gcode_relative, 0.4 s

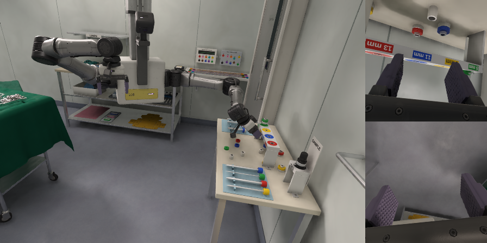R 485 -182 1184, 0 0 -100, 0 -100 0, 94. L 566 537 947, 12 72 -68, -99 15 -1, 63. Base. Camera 1377 -204 1464, -84 33 -43, 33 94 7

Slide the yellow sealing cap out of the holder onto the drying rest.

T2 G91 G1 X21.9 Y-11.0 Z-28.6 A9.1 B-1.3 C-12.8 S63.1
